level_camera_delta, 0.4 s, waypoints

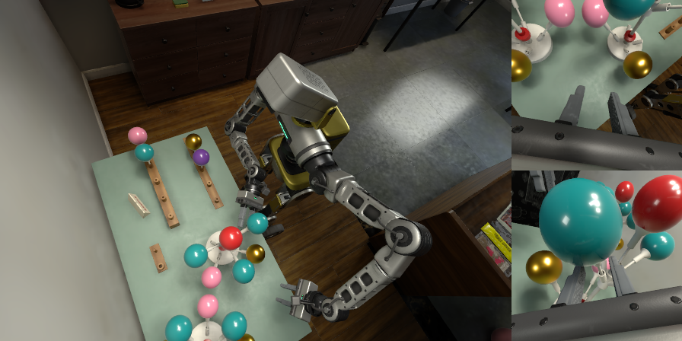R 111 953 234, -19 18 -96, -73 -69 1, 36. L 247 949 1, -51 84 20, 36 0 93, 36. Base. Camera 1207, 14 89 44, 99 -16 0

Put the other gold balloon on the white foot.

R450487633479502497500 B500500500
